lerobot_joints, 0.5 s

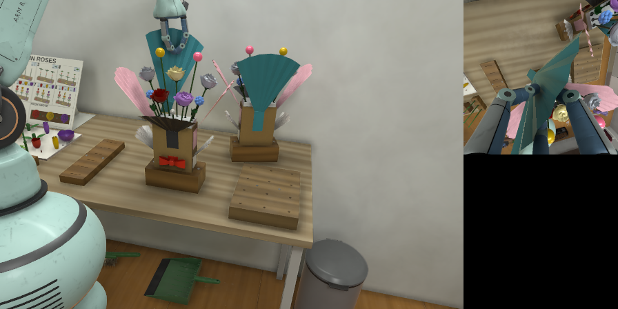R joints 63 26 70 -1 78 115, 239 -511 347, -11 -9 -99, -99 -5 11, 0, tips 0 -10 146, 6 4 146, -6 4 146. Torso joints 273. Base. Camera -741 -53 570, 72 -51 -47, -55 -83 7
{"j1.pos": 62.7, "j2.pos": 26.5, "j3.pos": 70.0, "j4.pos": -1.0, "j5.pos": 78.0, "j6.pos": 114.7, "grip.pos": 0, "thumb_x.pos": 0.0, "thumb_y.pos": -9.8, "thumb_z.pos": 146.3, "index_x.pos": 5.8, "index_y.pos": 4.0, "index_z.pos": 145.9, "middle_x.pos": -5.9, "middle_y.pos": 4.0, "middle_z.pos": 146.1, "t1.pos": 273.3, "forward.pos": 0.0, "left.pos": 0.0, "turn_left.pos": 0.0}

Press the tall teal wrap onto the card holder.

{"j1.pos": 62.3, "j2.pos": 31.3, "j3.pos": 64.4, "j4.pos": -7.5, "j5.pos": 84.8, "j6.pos": 136.2, "grip.pos": 0, "thumb_x.pos": 0.0, "thumb_y.pos": -1.4, "thumb_z.pos": 141.9, "index_x.pos": -4.1, "index_y.pos": -2.5, "index_z.pos": 139.9, "middle_x.pos": 4.1, "middle_y.pos": -2.5, "middle_z.pos": 139.2, "t1.pos": 273.3, "forward.pos": -0.2, "left.pos": -0.2, "turn_left.pos": 0.0}
